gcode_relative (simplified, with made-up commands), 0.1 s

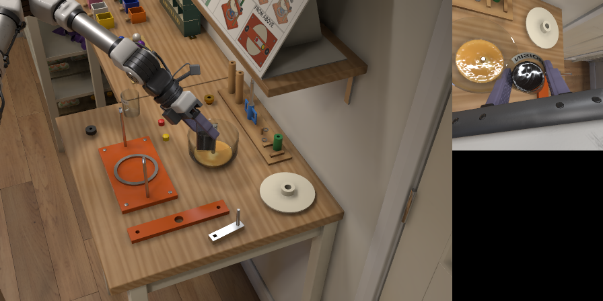R 737 -66 137, 54 -42 -73, 14 -80 58, 50. Base. Camera 347 -1037 1028, 30 68 -67, 92 -40 2

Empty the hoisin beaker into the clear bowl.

G91 G1 X0.0 Y0.1 Z-1.6 A-2.3 B2.8 C1.6 S40.4
